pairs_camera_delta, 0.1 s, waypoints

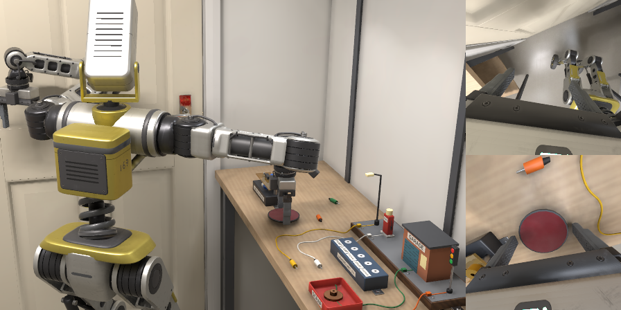R 152 170 1964, -1 94 33, 6 33 -94, 110. L -646 -90 2020, -1 94 34, 95 11 -30, 110. Base. Camera 846, 1 -94 -34

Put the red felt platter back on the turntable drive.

R: position x=+0 y=+8 z=+3 grip=-40 | L: position x=+0 y=+0 z=-1 | base forward=+1 left=+0 turn_left=+0.0
